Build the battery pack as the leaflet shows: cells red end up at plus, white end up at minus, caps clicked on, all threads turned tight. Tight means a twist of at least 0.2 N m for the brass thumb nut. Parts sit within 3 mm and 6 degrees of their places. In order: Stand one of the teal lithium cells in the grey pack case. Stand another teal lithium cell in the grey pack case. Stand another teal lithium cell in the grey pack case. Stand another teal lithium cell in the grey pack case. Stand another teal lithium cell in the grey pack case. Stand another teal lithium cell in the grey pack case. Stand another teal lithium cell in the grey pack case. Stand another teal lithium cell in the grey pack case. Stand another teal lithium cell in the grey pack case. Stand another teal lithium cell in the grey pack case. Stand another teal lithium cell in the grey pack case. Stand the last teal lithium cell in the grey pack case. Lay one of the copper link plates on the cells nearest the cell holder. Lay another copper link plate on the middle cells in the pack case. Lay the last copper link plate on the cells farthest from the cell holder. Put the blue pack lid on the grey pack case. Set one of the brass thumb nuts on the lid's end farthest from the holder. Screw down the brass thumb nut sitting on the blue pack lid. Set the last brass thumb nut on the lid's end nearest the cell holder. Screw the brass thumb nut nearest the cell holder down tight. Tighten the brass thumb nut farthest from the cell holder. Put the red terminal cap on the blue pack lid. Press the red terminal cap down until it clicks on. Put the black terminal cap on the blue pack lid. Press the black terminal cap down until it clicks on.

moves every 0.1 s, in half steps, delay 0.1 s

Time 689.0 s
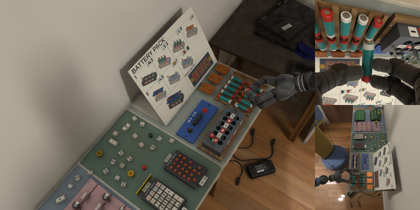C557 R570746418419553524465488407011t500482659i515515660m485515660e731645378

R478500445530496550500
R479500447527496546500
R479502449526496544500e469584505
R479504460523496535500
R482512471515498524500
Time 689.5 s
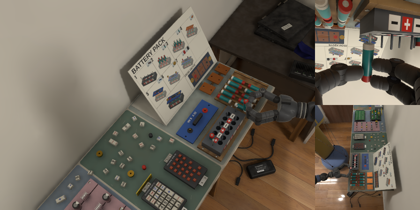C557 R563745405405510528471497404011t500482659i515515660m485515660e730665374

R488510484508500513500
R495504490504500508500
hold
hold
R497498497
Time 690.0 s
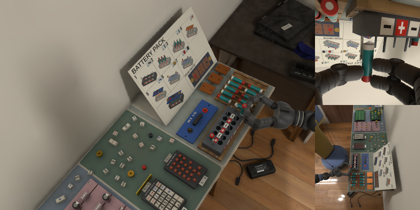C557 R562747403404500528472500404011t500482659i515515660m485515660e726674375

R497504497
R499510497
R499510497
R499506497
R499502497
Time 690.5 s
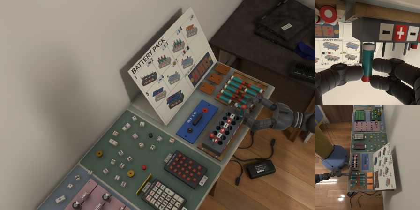C557 R561749403404500528472500404011t500482659i515515660m485515660e725676375

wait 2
Rt500505497i500497498m500497498
Rt500502499i500499499m500499499
Rt500499500i500501500m500501500
Rt500497500i500502500m500502500
Rt500496500i500504500m500504500
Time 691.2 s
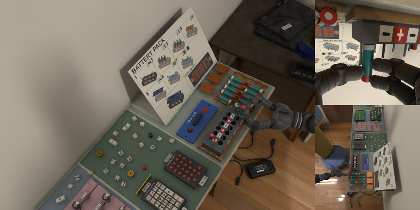C557 R561749403404500528472500404011t500482658i515516660m485516660e725676375

Rt500495500i500506500m500506500
hold
hold
hold
hold
R501498496501500498500
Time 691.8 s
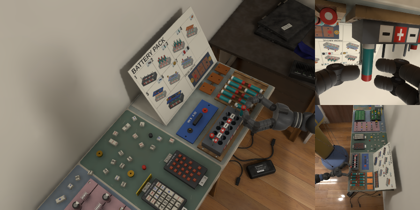C557 R561749403404500528472500404023t500477658i515522660m485522660e725676375

R508494494497502491500
R514488494491502482500
R513482494483504469500
R508480494477506459500e537416495
R504480495475508454500e524412504
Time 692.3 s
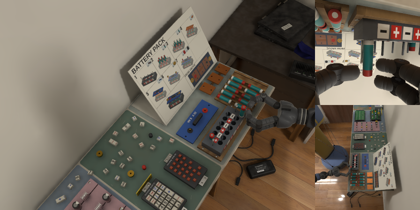C557 R564747401408523530468495405023t500476658i515522660m485522660e732663374

R499482497475508454500
R499482497475506454500
R494484498475504454500
R491484501475506454500
R489484503475506454500e422420565
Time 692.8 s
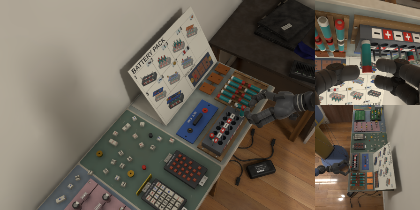C557 R565745401428564526459490410023t500476658i515522660m485522660e727644381

R486488504473506452500
R486492506473508447500e369426582
R486494506473508447500e360456577
R484496503473508447500e352466568
R484502503472508449500e342460561
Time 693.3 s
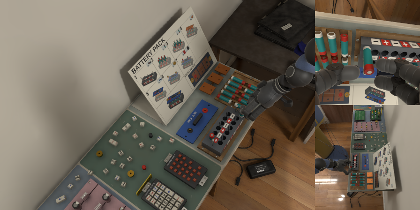C557 R564745403465593511448490415023t500476658i515522660m485522660e695629400

R484506503475508452500
R487512500478506457500
R490514499484504470500
R493518496491502482500
R496510494
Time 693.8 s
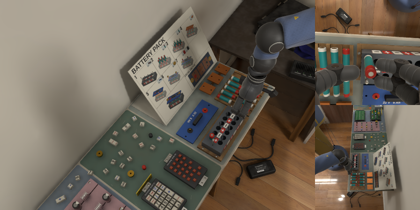C557 R562749404495600495441493419023t500476658i515522660m485522660e667623408

R497502495
hold
hold
Rt500504500i500498500m500497500
Rt500506500i500495500m500495500
